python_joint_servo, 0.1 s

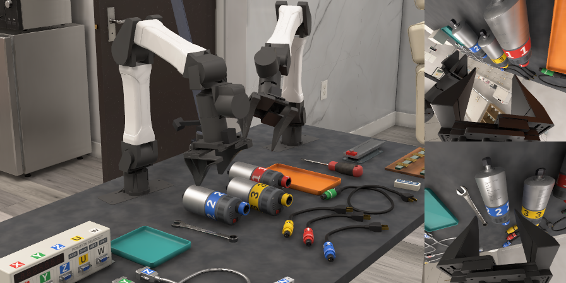R joints 2 -1 109 65 85 -4, 316 -281 107, 14 9 -99, -11 99 8, 75. L joints 61 -4 122 9 98 32, 266 -64 128, 51 -61 -60, 52 78 -35, 75. Camera 1443 -1304 661, -70 65 -30, 68 74 -1
right.servo_j([0.027, -0.026, 1.895, 1.131, 1.481, -0.069])
right.gripper.move(0.075)
left.servo_j([1.060, -0.072, 2.130, 0.165, 1.718, 0.564])
left.gripper.move(0.075)

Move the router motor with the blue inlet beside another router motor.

right.servo_j([0.050, -0.028, 1.933, 1.093, 1.478, -0.055])
left.servo_j([1.060, -0.071, 2.149, 0.143, 1.720, 0.560])
